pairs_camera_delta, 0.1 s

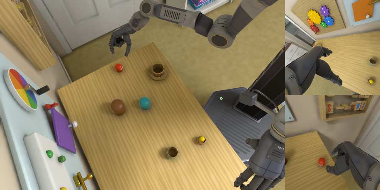R -104 -194 1000, -11 83 55, -96 -24 17, 30, tips 15 15 124, 15 78 125, 7 43 74, -10 40 66, -21 39 60. L 266 175 571, -1 39 92, 38 -85 37, 96, tips 15 12 123, 21 -106 124, 4 -106 125, -13 -107 122, -28 -104 102. Camera 898, -6 -41 -91

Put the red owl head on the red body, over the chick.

R: position x=-1 y=+14 z=+5 rotation rx=+0.0 ry=+0.0 rz=-0.1 grip=-1 thumb thumb_x=+0 thumb_y=+0 thumb_z=+0 index index_x=+0 index_y=+0 index_z=+0 middle middle_x=+0 middle_y=+0 middle_z=+0 ring ring_x=+0 ring_y=+0 ring_z=+0 little little_x=+1 little_y=+0 little_z=+0 | L: position x=+0 y=+0 z=+0 rotation rx=+0.0 ry=-0.1 rz=+0.0
